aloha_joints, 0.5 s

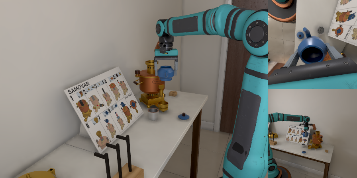R joints 26 -10 106 0 83 27, 506 -220 249, 0 0 -100, 81 59 0, 86. Camera -110 721 564, 63 -70 -33, -76 -65 -4
[0.461, -0.168, 1.858, 0.002, 1.452, 0.477, 0.78]

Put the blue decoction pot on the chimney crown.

[0.514, 0.035, 1.507, 0.000, 1.602, 1.159, 0.73]
